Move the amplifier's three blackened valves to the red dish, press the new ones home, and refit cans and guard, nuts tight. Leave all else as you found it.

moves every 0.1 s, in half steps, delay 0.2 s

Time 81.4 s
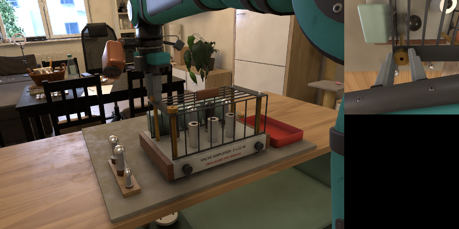C520 R488551417499600500577501436024

R500496496500358500500
R499496496500396500500
R500496496500440500500
hold
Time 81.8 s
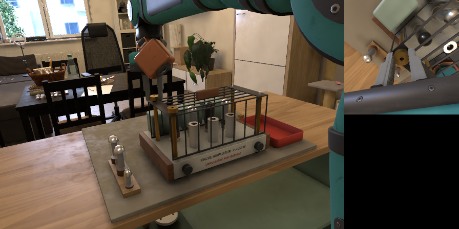C520 R488551417499600500600501508024

hold
hold
hold
R501498496500548500510
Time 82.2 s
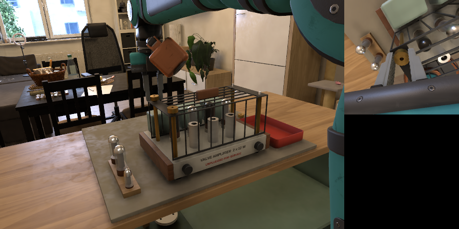C520 R488551417500600500598500518024

R501498496500594500500
R501498496500632500500
R500498498500646500500
R500496498500650500500
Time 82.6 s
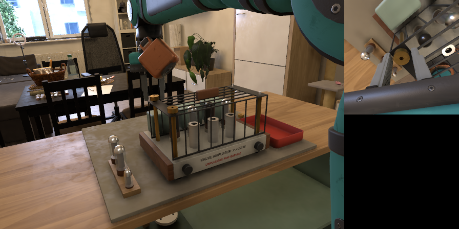C520 R488551417500600500598500481034

R501496497500652500500
R501496497500652500500
R500498497500652500500
R499498497502650501500
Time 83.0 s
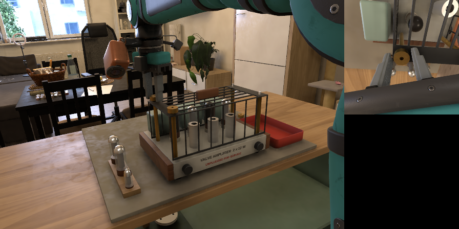C520 R488550417500600500552500414034

R499498497502650501500
R500496496502650500500
R502496496502652500500
R501498496502652499500
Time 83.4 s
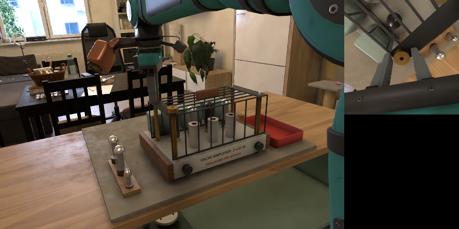C520 R488550417500600500471500404034

R501498497502650499500
R500498497500650500500
R500496497500650500500
R499496497500652500500
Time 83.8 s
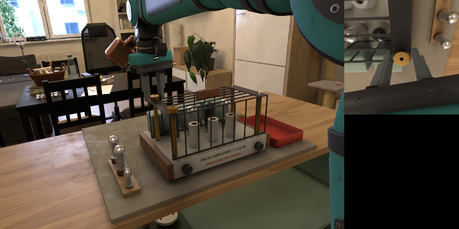C520 R488551417500600500410500457034

R499496498502652499500
R500498498502652498500
R499498496502650498500
R500498496500650500500
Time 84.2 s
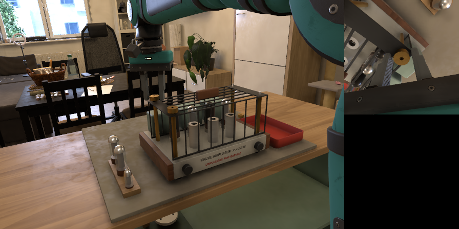C520 R488550417500600500408500539034

R501498497500650500500
R500496497500650500500
R501496498500652500500
R499496497498652499500
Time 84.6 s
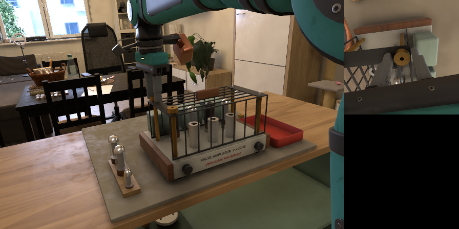C520 R488551417500600500466500594034

R500498498498644500500
R500498498498604498500
R501498498499558498500
hold
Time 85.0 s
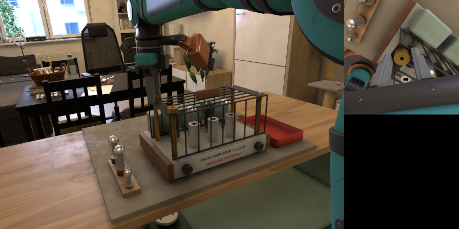C520 R488551417500600500543500590034

R500498496500506500500
hold
hold
R501496497
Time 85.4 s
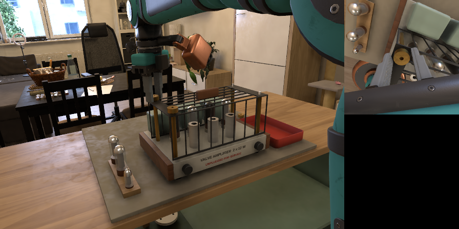C520 R488551416500600500552500586034

R501496497500476500478
R501496497500436500500
R499498498500396500500
R499498498500372500500
R499498496500362500500
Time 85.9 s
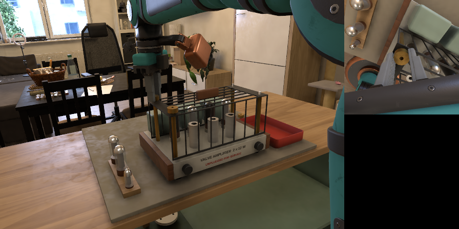C520 R488550417500600500528500596024

R500498496500360500500
R498498496500360500500
R499498496500360500500
R499498497500360500500
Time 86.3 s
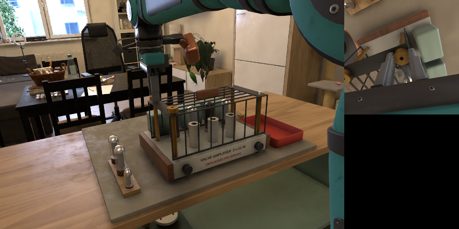C520 R488550417500600500454500589024

R500498497500360500500
R499498496500360500500
R500498496500360500500
R499498496500360500500
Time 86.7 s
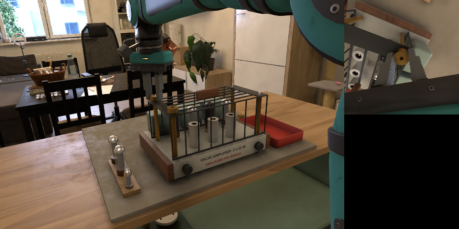C520 R488550417500600500405500531024

R500498496500360500500
R500498496500360500500
R501498496498360499500
R500498496498360499500
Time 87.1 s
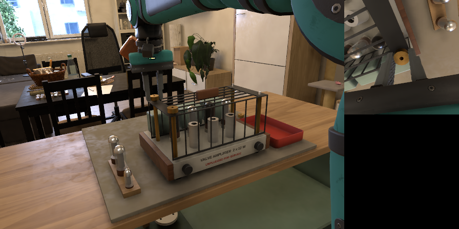C520 R488550417500600500411500455024

R501498496500360500500
R500498497500360500500
R500498496500360500500
R501498496500360500500
